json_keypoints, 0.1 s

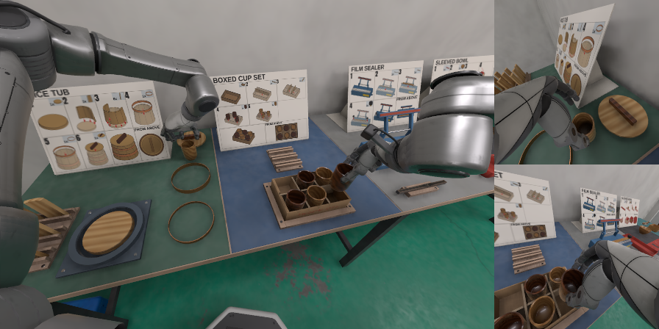R 503 -227 152, 17 31 -93, 87 -49 0, 48, tips 13 16 134, 26 81 136, 7 81 136, -11 47 60. L 668 307 109, 33 7 -94, 21 -98 0, 75, tips 11 -6 134, 26 -96 136, 7 -97 136, -11 -44 71. Base. Head 6 43. Camera 137 9 496, 72 8 -69, 11 -99 0
{"right": {"points": [482.6, -264.7, 264.3, 473.5, -210.7, 152.2, 533.3, -243.8, 152.2], "thumb": [12.9, 16.3, 134.2], "index": [25.5, 80.9, 135.6], "middle": [6.9, 80.9, 135.9], "ring": [-10.7, 46.9, 60.2]}, "left": {"points": [628.0, 299.0, 222.0, 677.5, 261.1, 109.1, 657.9, 353.7, 109.1], "thumb": [11.2, -5.6, 134.0], "index": [25.7, -96.3, 135.6], "middle": [6.7, -96.7, 135.6], "ring": [-10.6, -43.7, 71.1]}, "base": [0.0, 0.0, 0.000], "head": [0.111, 0.759]}

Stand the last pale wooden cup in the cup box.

{"right": {"points": [483.1, -261.7, 253.1, 479.6, -213.2, 140.1, 526.4, -239.2, 140.2], "thumb": [12.0, 31.4, 132.2], "index": [24.6, 73.9, 134.6], "middle": [6.8, 73.7, 134.3], "ring": [-10.6, 46.9, 60.2]}, "left": {"points": [628.2, 298.4, 209.0, 677.6, 264.9, 96.4, 659.9, 348.9, 96.4], "thumb": [12.2, -10.6, 134.0], "index": [25.7, -92.5, 135.6], "middle": [6.7, -92.0, 135.6], "ring": [-10.6, -43.8, 71.0]}}
